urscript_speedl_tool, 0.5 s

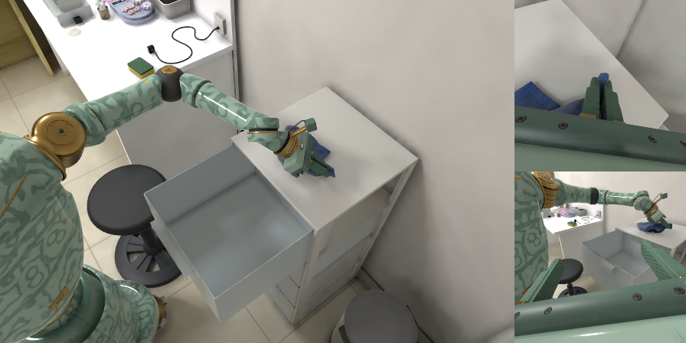R -231 681 140, 7 8 99, 97 -22 -5, 110. L 179 799 600, 79 59 -14, -18 2 -98, 5. Camera 1738, 0 80 60, 100 0 0

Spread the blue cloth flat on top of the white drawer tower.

speedl(in_tool([0.000, 0.000, 0.000, 0.00, 0.00, 0.00]), a=5) # right
rq_move(0) # right
speedl(in_tool([-0.047, 0.057, 0.034, -0.25, -0.02, 0.18]), a=5) # left
rq_move(250) # left
